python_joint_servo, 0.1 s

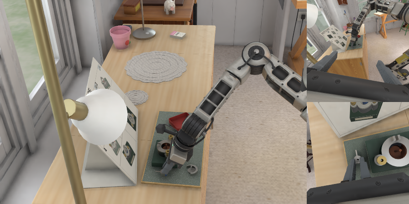R joints -57 137 38 102 -98 45 67, 539 -265 40, 44 -5 -90, -11 -99 0, 13. L joints 42 48 -6 99 -56 88 -71, 425 202 253, 5 -96 -27, -90 7 -44, 110. Torso joints 218. Base. Camera 487 714 1015, 7 -81 -58, -100 -4 -5
right.servo_j([-0.998, 2.400, 0.670, 1.784, -1.712, 0.789, 1.174])
right.gripper.move(0.013)
left.servo_j([0.733, 0.831, -0.096, 1.734, -0.983, 1.542, -1.236])
left.gripper.move(0.110)
torso.move(0.218)
base.move(0.000, 0.000, 0.000)

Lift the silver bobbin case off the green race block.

right.servo_j([-0.998, 2.401, 0.670, 1.784, -1.713, 0.790, 1.180])
right.gripper.move(0.000)
